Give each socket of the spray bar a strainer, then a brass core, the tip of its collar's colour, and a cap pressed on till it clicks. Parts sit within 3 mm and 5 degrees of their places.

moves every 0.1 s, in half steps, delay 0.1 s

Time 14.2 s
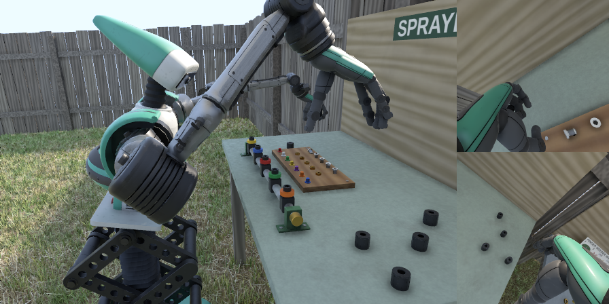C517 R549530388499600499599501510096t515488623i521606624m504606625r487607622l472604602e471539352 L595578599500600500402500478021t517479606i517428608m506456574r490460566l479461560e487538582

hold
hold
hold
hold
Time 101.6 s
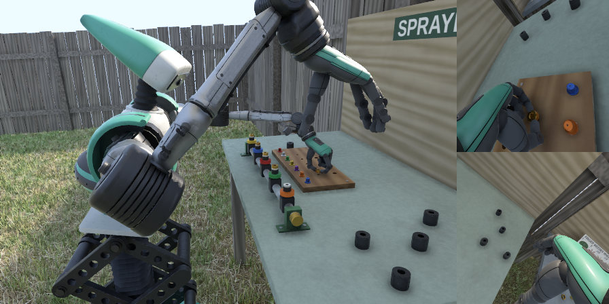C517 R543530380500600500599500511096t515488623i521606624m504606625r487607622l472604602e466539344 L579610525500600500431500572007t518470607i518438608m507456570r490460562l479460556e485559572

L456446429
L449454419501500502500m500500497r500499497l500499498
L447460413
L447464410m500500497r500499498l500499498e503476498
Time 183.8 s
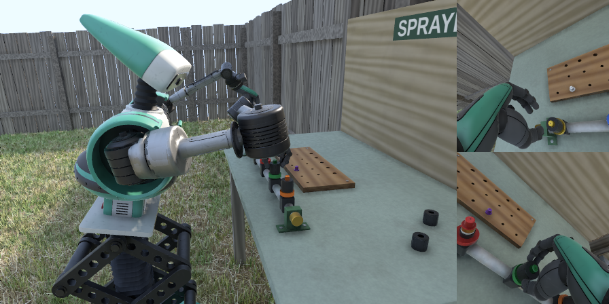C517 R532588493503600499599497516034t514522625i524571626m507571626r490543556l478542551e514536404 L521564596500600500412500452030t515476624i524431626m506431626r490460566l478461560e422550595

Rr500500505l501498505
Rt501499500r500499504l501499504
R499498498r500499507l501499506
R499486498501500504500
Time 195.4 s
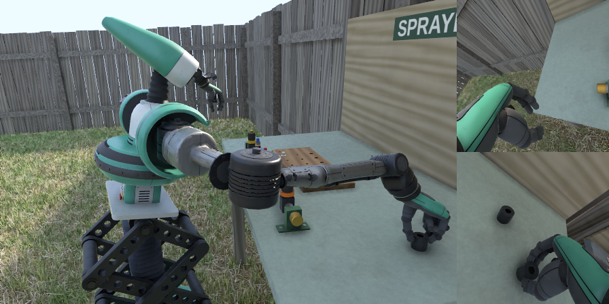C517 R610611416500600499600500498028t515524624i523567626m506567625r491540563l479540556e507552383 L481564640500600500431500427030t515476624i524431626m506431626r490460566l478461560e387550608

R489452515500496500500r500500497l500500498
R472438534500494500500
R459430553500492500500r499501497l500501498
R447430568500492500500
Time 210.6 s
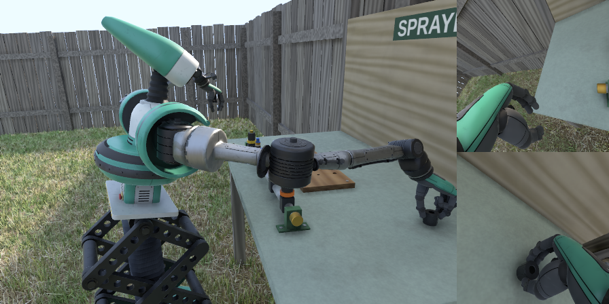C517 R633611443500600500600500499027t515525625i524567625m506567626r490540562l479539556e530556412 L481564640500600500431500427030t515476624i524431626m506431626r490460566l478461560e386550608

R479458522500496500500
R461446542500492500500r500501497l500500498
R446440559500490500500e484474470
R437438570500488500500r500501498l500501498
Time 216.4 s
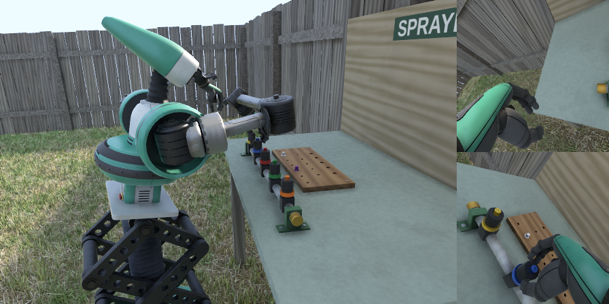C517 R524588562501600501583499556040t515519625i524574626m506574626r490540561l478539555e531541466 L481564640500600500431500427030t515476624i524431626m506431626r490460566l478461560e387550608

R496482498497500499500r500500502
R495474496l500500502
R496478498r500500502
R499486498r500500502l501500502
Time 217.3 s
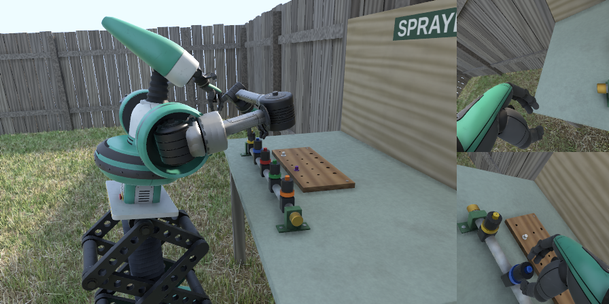C517 R524583562501600500583499556040t515519625i524574626m506574626r490540566l479539559e531538466 L481564640500600500431500427030t515476624i524431626m506431626r490460566l478461560e387550608

Rt500510500i500490500m500490500
Rt500510497i499494498m500495498l500500499
Rt500501499i500497499m500497499l500500501
Rt500502499i500497499m500497499l500500501
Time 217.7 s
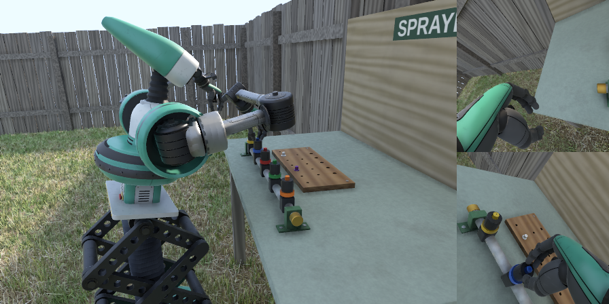C517 R524583562501600500583499556017t515531624i524562625m506563625r490540566l479539559e531538466 L481564640500600500431500427030t515476624i524431626m506431626r490460566l478461560e387550608

Rt501512497i499492498m500493498r500500498l500500499
Rt502524491i498487496m500488495r500500497l501500497
Rt499496501i500502501m500501501r500500501l501500500
Rt499494502i500504501m500501500r500500502
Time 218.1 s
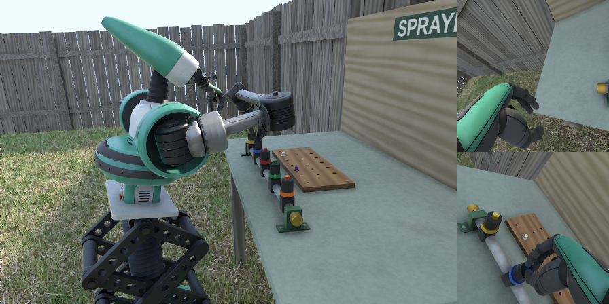C517 R524583562501600500583499556000t516541621i523555623m506558623r490540564l479539558e531538466 L481564640500600500431500427030t515476624i524431626m506431626r490460566l478461560e387550608

Rt499496502i500503501r500500499l500500499
Ri500499500m500498500r500500497
R500502500t500496502i501502501m500502502r500500501l500500501
R500508500501500502500i501503501r500500502l500500502
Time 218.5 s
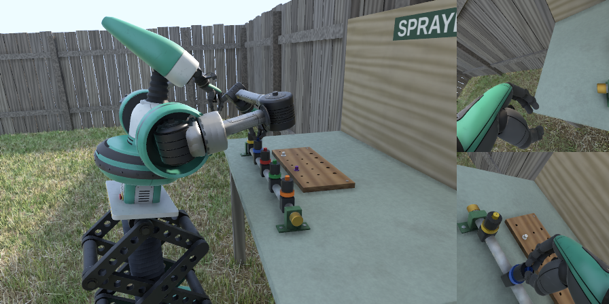C517 R524583562501600500583499556006t515537623i523558624m506559624r490540563l479539558e531538466 L481564640500600500431500427030t515476624i524431626m506431626r490460566l478461560e387550608

R503514501t500495502
R503516501t500498500r500500501
R502522499m501502501
R502524499i500503501
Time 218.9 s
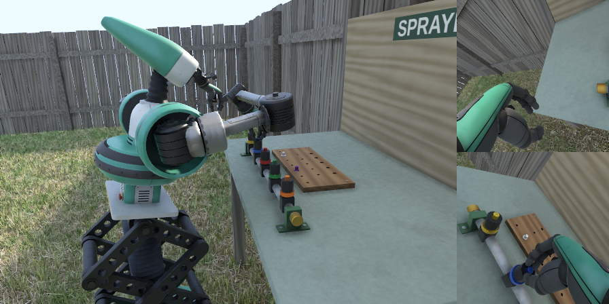C517 R524584562501600501583499556011t515533625i524559625m506559625r490540566l478539559e531539466 L481564639500600500431500427030t515476624i524431626m506431626r490460566l478461560e386550608

R501500502500500500500m501503501
R501500502i500503501
Rt500500501m500503501
Rt500501500i501500500m499500500
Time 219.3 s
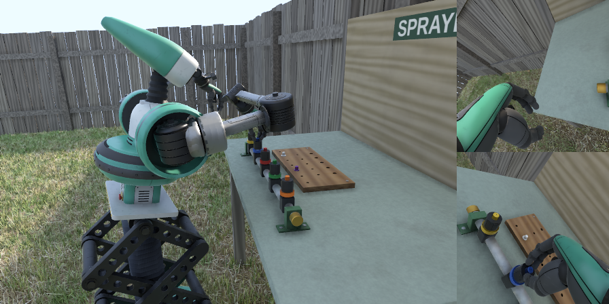C517 R524584562501600501583498556014t515532624i524561626m507561625r490540566l478539560e531539466 L481565640500600500431500427030t515476624i524431626m506431626r490460566l478461560e386550608

Ri500499500
Rt500499500i500501500m500502501
R500498500t500492500i500507500m500509501
R500494500t500485499i500513499m500516500
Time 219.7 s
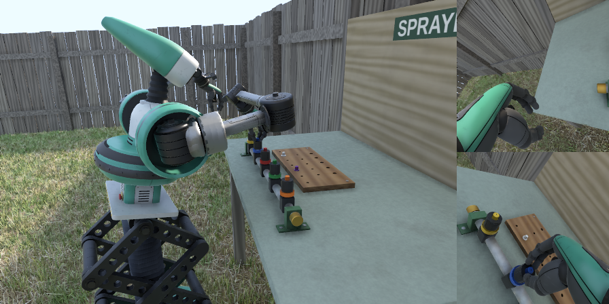C517 R524584562501600501583499556014t515532625i524561626m506561625r490540566l478539560e531539466 L481564640500600500431500427030t515476624i524431626m506431626r490460566l478461560e387550608

R500486500t500481499i500516499m500521499
R500476500t500487500i500512500m500514499
R496464498t500494500m500505500
R492454496m500499500
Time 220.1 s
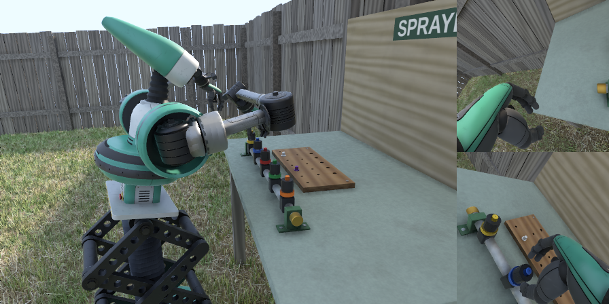C517 R524582562501600501583499556051t515514624i524578625m506582625r490540566l478539560e531538466 L481564640500600500431500427030t515476624i524431626m506431626r490460566l478461560e387550608

R482438491498500501500
R468422486m500499500
R455420480498500501500
R451426478
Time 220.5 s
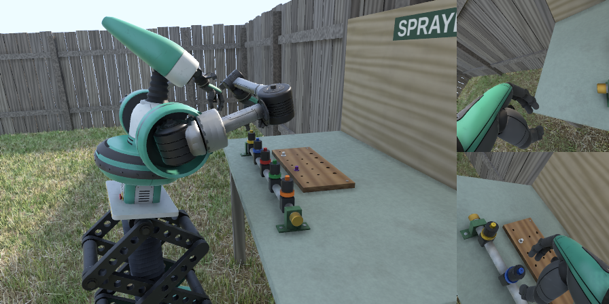C517 R521570561501600501583499556053t515513624i524580625m506581625r490540566l478539560e529532466 L481564640500600500431500427030t515476624i524431626m506431626r490460566l478461560e387550608

R455444480498500501500
R461462483e491472497
R478482489e493480497
Re496490501
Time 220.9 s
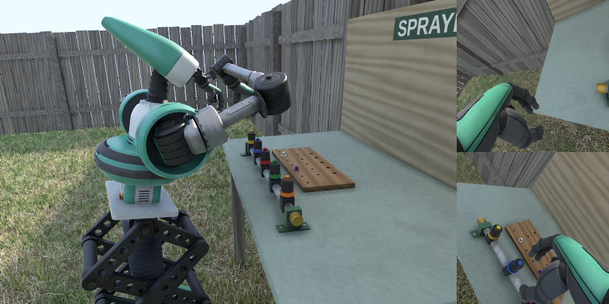C517 R511558557500600500583500555053t515513624i524580625m506581625r490540566l478539560e527525466 L481564640500600500431500427030t515476624i524431626m506431626r490460566l478461560e387550608

hold
hold
hold
hold
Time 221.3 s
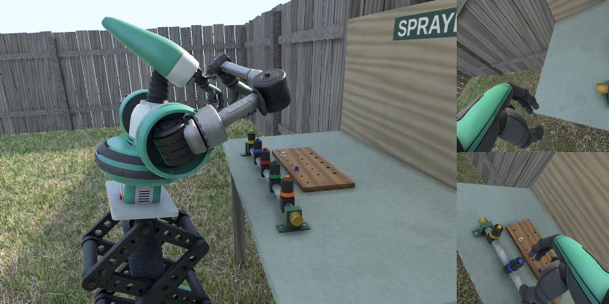C517 R510557556500600500583500555053t515513624i524580625m506581625r490540566l478539560e527524466 L481564640500600500431500427030t515476624i524431626m506431626r490460566l478461560e387550608

hold
hold
hold
hold
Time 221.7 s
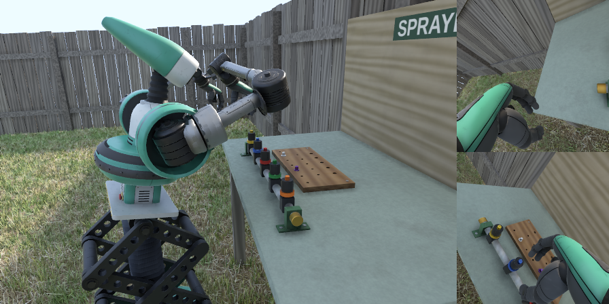C517 R510557556500600500583500555053t515513624i524580625m506581625r490540566l478539560e527524466 L481564640500600500431500427030t515476624i524431626m506431626r490460566l478461560e387550608

hold
hold
hold
hold
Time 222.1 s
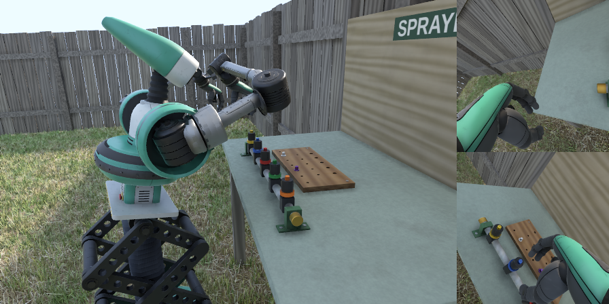C517 R510557556500600500583500555053t515513624i524580625m506581625r490540566l478539560e527524466 L481564640500600500431500427030t515476624i524431626m506431626r490460566l478461560e387550608

done
